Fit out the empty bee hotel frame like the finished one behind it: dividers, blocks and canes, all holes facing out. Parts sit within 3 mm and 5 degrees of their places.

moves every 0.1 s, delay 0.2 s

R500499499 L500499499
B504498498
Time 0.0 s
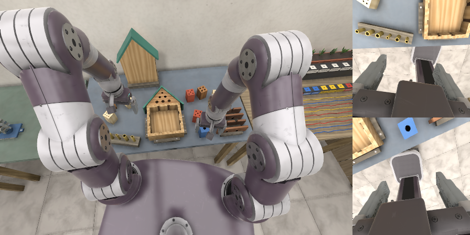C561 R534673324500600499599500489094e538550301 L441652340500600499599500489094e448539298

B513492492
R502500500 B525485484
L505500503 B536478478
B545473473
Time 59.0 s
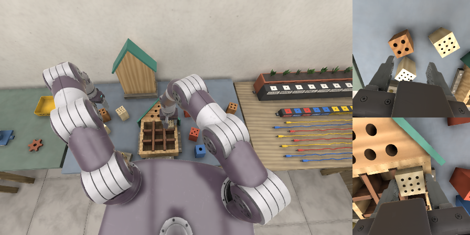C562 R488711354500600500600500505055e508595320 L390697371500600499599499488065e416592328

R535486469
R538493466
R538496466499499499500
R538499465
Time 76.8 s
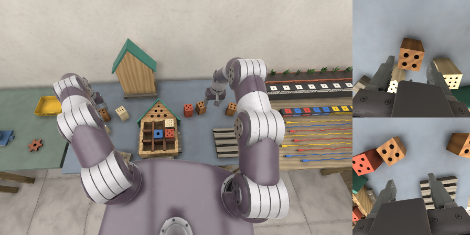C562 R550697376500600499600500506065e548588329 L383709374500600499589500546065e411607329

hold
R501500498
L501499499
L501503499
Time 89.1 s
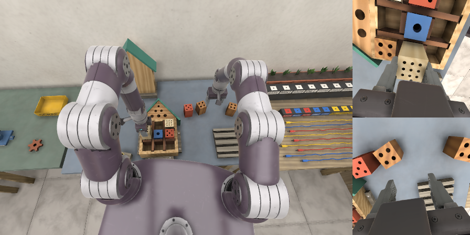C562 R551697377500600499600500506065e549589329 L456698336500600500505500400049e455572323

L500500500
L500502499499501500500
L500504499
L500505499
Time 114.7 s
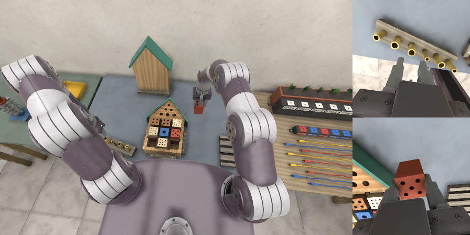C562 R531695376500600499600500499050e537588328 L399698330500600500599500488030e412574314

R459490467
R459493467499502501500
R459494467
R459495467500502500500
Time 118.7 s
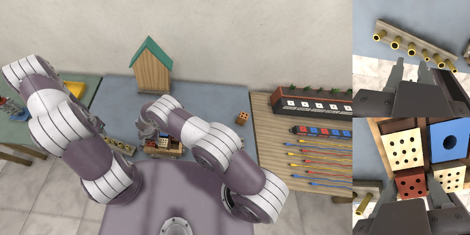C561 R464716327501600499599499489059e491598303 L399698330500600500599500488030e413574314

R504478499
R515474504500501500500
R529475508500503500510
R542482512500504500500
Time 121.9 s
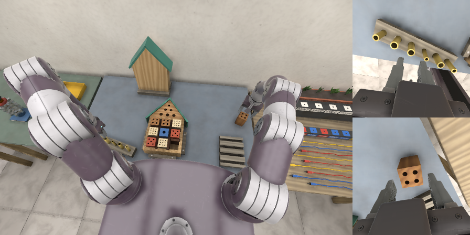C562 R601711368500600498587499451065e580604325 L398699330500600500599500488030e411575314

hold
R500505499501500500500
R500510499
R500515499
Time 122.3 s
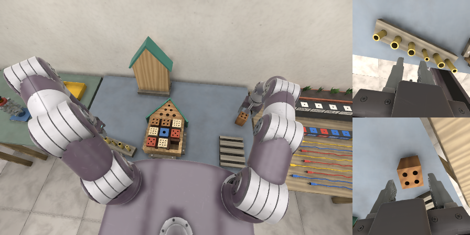C561 R601711369500600499587499451065e580604325 L399699330500600500599500488030e412575314

R500517499
R500514499
R500509499
hold
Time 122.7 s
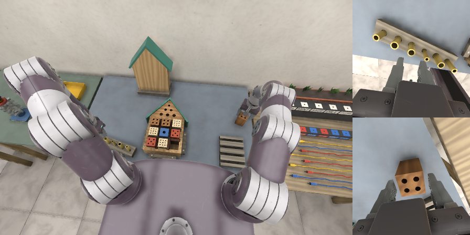C562 R601718368500600499587500451065e580610325 L399699330500600500599500488030e412575314

hold
R500499499
R500500499500500500472
hold
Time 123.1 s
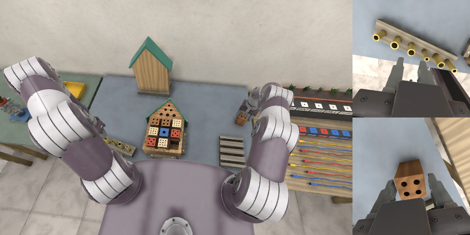C562 R601720369500600499587500451065e580612325 L399699330500600500599500488030e412575314

hold
hold
R500497499
R500488499
R500477499
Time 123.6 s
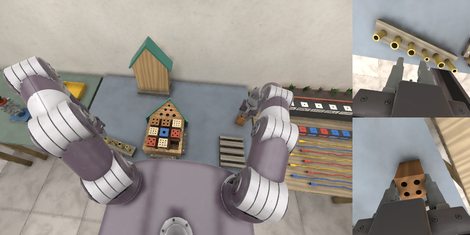C562 R601720369500600499587499451049e580613325 L399699330500600500599500488030e412575314

R500463498
R499453498
R493450496500499501500
R483456491500498501500
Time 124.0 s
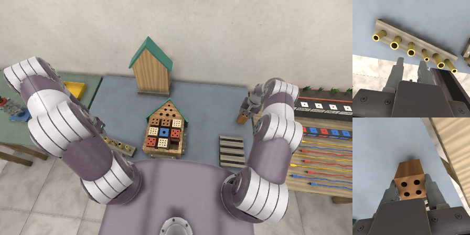C562 R601711368500600500587500451049e580604324 L398699330500600500599500488030e412575313

R469468486500497500500
R457480480499495500500
R452488478499494500500
R450492477499495501500
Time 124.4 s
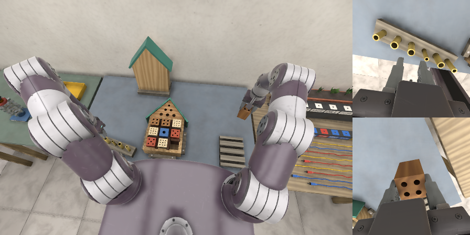C561 R594693366500600501588500453049e575584322 L398699330500600500599500488030e411575314

R449494477499495501500
R450495477500495501500
R451496477500494501500
R450497477499494501500
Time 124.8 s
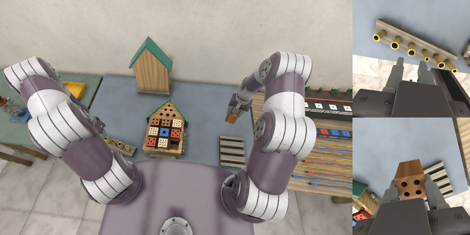C562 R573690356501600500592499461049e563574319 L399699330500600500599500488030e412575314

R449497477499495501500
R449498477500495501500
R450499477500494501500
R451500476500494501500
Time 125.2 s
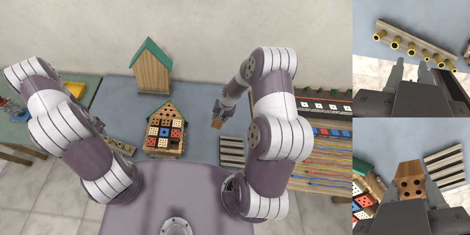C561 R551688347500600500595499468049e550568317 L399699330500600500599500488030e412575314

R450500477500495501500
R450500477500495501500
R450501477499494500500
R449503477499494501500
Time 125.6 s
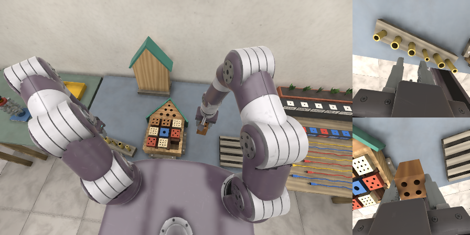C561 R530688338501600500597500476049e535566313 L399699330500600500599500488030e412575314

R449504476500495501500
R452507477500495501500
R460515481500495501500
R471522486500496501500
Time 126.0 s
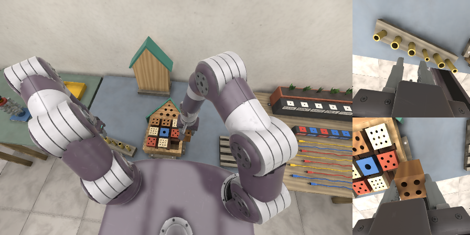C561 R508690329501600500599499483049e519567307 L399699330500600500599500488030e412575314

R485522492
R495518497
R500510499
hold
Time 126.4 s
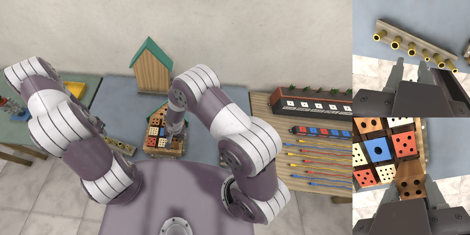C561 R496698323501600500599499489049e509574306 L399699330500600500599500488030e413575314

hold
hold
R501500499
R501501499499500500500
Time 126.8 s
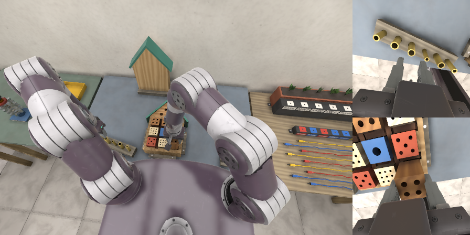C561 R495701323500600500599500489049e508576306 L399699330500600500599500488030e412575314

R501503499
R501504499
R501505499
R501506499
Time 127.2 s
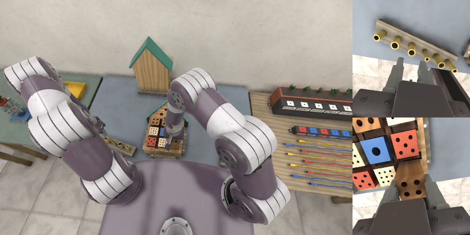C561 R495702323500600499599499489049e508577307 L399699330500600500599500488030e413575314

R501504499
hold
hold
R501505499
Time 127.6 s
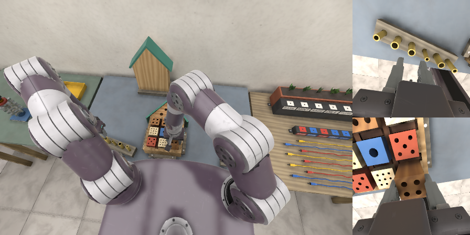C561 R495704323500600499599499489049e507580308 L399699330500600500599500488030e413575314

R501512499
R501519499
R501523498
R501520498
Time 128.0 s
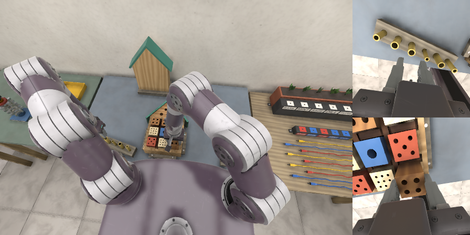C561 R495707323501600499599499489049e506582309 L399699330500600500599500488030e412575314

R501514499
R501508499
R501506499501500500510
R501506499500500500505
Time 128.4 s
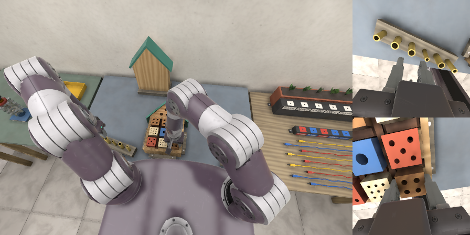C561 R496716323501600499599499489050e505590310 L399699330500600500599500488030e413575314

hold
hold
R501496499 L503499498
R501487498 L511500495
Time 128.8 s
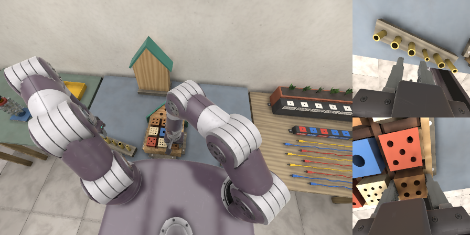C561 R495717323501600499599499489054e505592311 L399699330500600500599500488030e413575314

R503476498 L519503493
R512468496 L524510492
R525465494500500500539 L525517492
R538473491 L516518495
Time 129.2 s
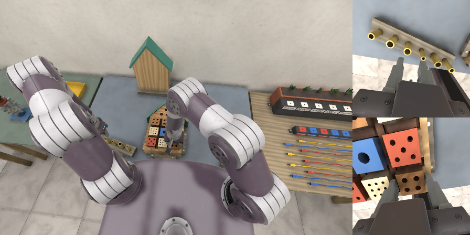C561 R496712323501600499599499489054e506587310 L403700329500600500599500488030e414575315

R548484489500500500500 L507515497
R551491487 L502508498
R549494487 L501502499
R539497490 L500499499500500500500
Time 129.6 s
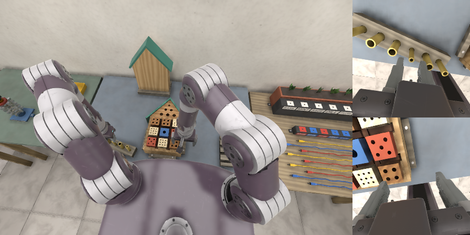C561 R510701320500600500599500489093e516575309 L409707327500600500599500488030e416581318

R527498493
R514499497
R505499499
hold
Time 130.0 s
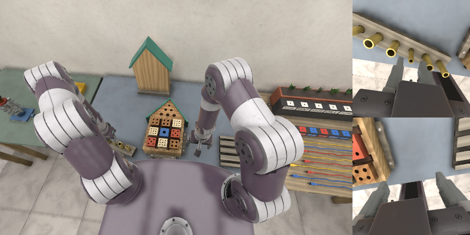C561 R526699315500600499599500489093e528572311 L409708327500600499599500489030e415582318

hold
L501504499
L501509499
L501514499
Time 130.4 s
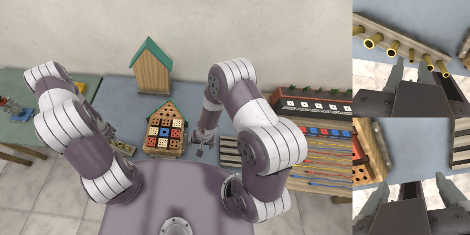C561 R528699315500600499599500489093e529572311 L409708327500600499599500488030e415582318

L501515499
L501512499
L501508498
Re500500501 Le504505495
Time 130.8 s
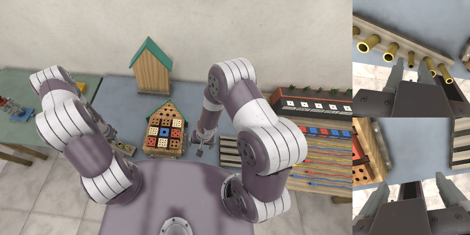C561 R528699315500600499599500489093e529572311 L409714327500600499599500488030e414587320

L501500499
hold
L501498499500500500470
L500499499
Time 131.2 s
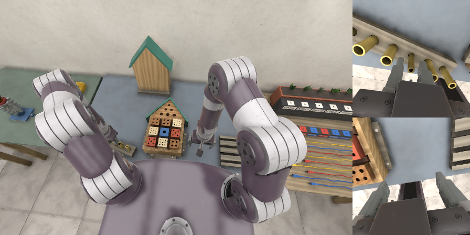C561 R528698315500600499599500489093e529571311 L409716327500600499599500488030e415589319

hold
hold
L501498499
L501490499
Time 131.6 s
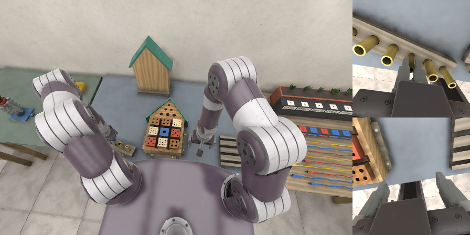C561 R528698315500600499599500489093e529571311 L409715327500600499599500488012e415589319

Re500500499 L501479499e502480499
Re500500498 L501465499e503467497
L502455499
L507453503
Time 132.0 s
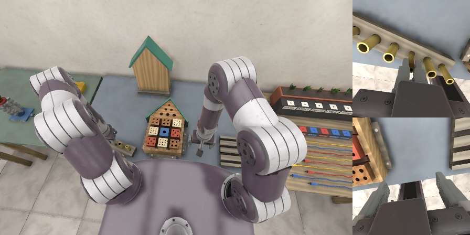C561 R528699315500600499599500489093e529572311 L409712327500600500599500488012e416585318

L513457508
L524470518
L535482528
L541490533
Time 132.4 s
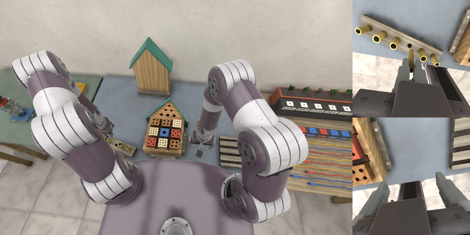C561 R528700316500600499599500489093e529573311 L412694329500600500599500488012e421569314

L543493533
L543496533
L543496533
L543497532
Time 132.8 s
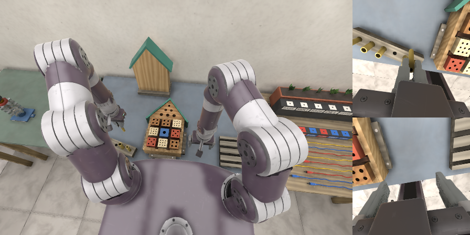C561 R528700315500600499599500489093e529573310 L427689341499600499599501488012e435565319

L543498533
L543499533
L543500533
L542500533
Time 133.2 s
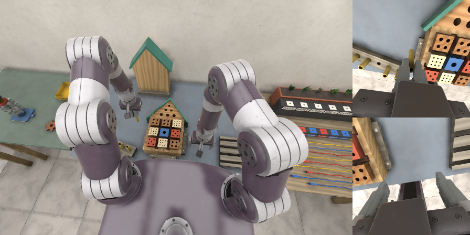C561 R528700315500600499599500489093e529573311 L445688356499600499599501488012e448568325

L542501532
L542502532
L542503532
L542505533
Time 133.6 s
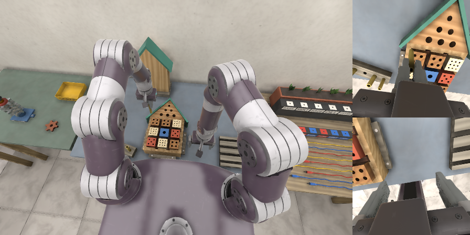C562 R527700315500600499599500489093e529573310 L462688370499600499599501488012e459574330

L540508531
L532516525
L523523517
L512523509
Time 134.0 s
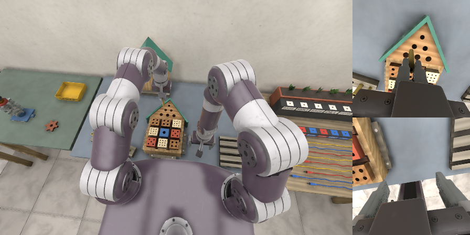C562 R527700315500600499599500489093e529573310 L480690384499600498599501488012e469585336

L504518502
L501510499
hold
hold
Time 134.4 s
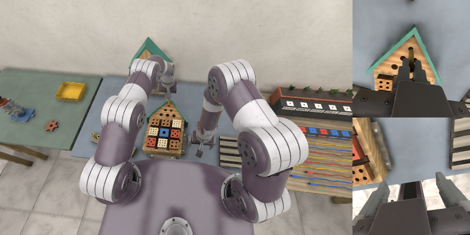C562 R527700315500600499599500489093e529573310 L486700389499600499599500488012e473597338

L500499499
hold
L498499500
hold
L498500499
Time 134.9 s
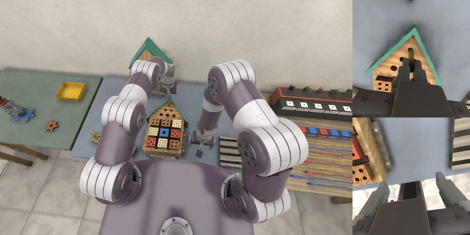C562 R527700315500600499599500489093e529573310 L486701389500600499599500489012e473597338

L499502499
L500504499
L500504499
L500503499
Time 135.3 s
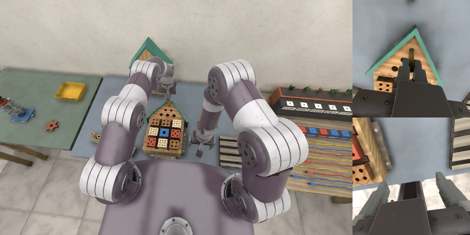C562 R527700315500600499599500489093e529573310 L485701389500600499599500489012e472598339

hold
hold
hold
hold
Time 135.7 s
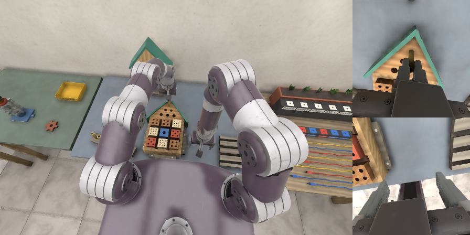C562 R527700315500600499599500489093e529573310 L485703389500600499599500489012e472600339

L500505499
L500513499
L500521499501500500500
L500525499
L500522499
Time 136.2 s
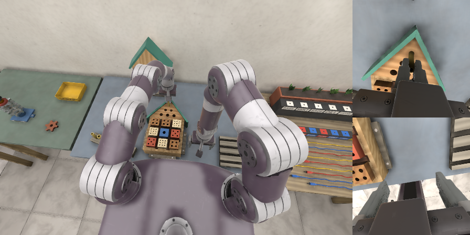C562 R527700315500600499599500489093e529573310 L485707390500600499599500489012e473602339

L500515499
L500509499
L500505499500500500510
hold
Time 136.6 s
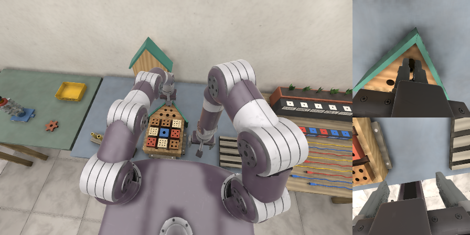C562 R527700315500600499599500489093e529573310 L485716389499600500599500489012e473611340

hold
hold
L500497498
L500487498
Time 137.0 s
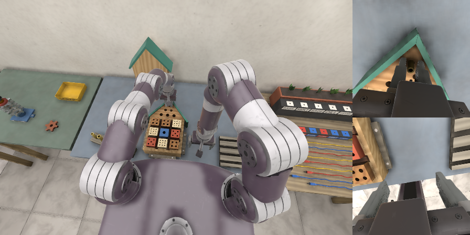C562 R527700315500600499599500489093e529573310 L485717390500600500599500489022e473612340

L499477497
L491471488
L482472475500500500512
L474480465
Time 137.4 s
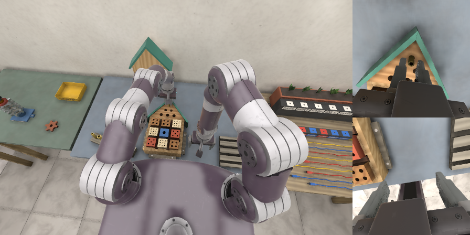C562 R527700315500600499599500489093e529573310 L485710388500600500599500488022e473607339

L469488459
L466493457
L466496456
L467498456
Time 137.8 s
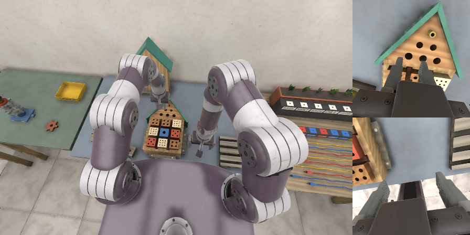C561 R527700315500600499599500489093e529573310 L473703374500600501599500488034e467589336

L467498456
L467499456
L466500456
L466501456
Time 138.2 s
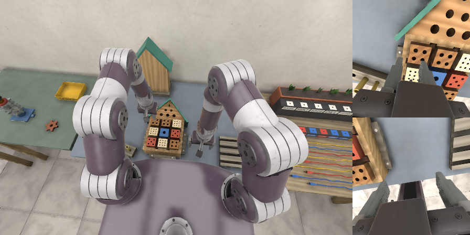C561 R528700315500600499599500489093e529573310 L459702356500600500599500488034e459580331

L467502456
L467503457e471499487
L466504457
L468506458
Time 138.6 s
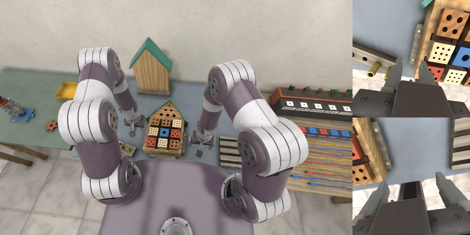C561 R528700315500600499599500489093e529573310 L445703337500600500599500488034e448576327

L471509462e467509486
L480512474e476513494
L490513486e485514501
L497509494
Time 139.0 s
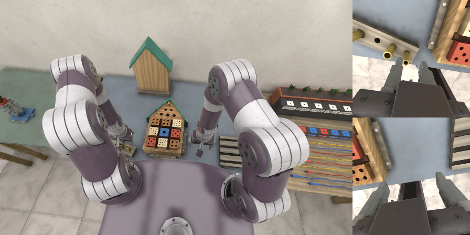C561 R528699316500600499599500489093e529572310 L432705321501600500599499488034e433578321

hold
hold
L501499498
hold
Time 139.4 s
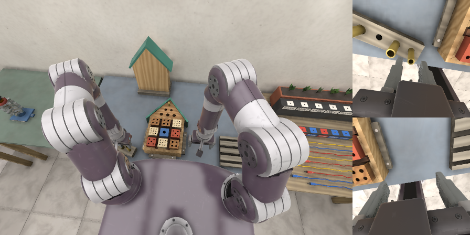C562 R528699315500600499599500489093e529572310 L430709319500600500599500488034e429581321

hold
L500504500
L500509500500499500500
L501513499
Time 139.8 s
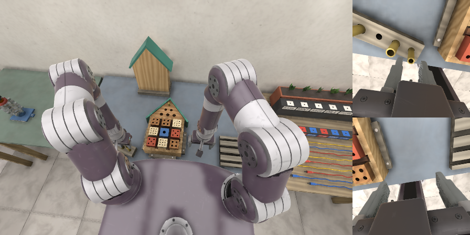C561 R528699315500600499599500489093e529572310 L430709319500600500599500488034e429581321

L501515499
L501512498
L500507499
L500503499
